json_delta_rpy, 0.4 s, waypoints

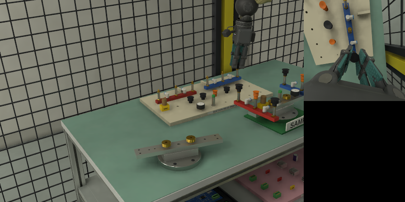R 799 -399 98, 10 7 -99, 56 -83 0, 20. Base. Camera 298 936 570, 53 -75 -41, -83 -55 -7

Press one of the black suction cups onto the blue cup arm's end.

{"arm": {"position": {"x": 0.2, "y": 6.8, "z": 1.7}, "rotation": {"roll": -1.5, "pitch": -1.1, "yaw": -0.5}, "grip": 0.00}}
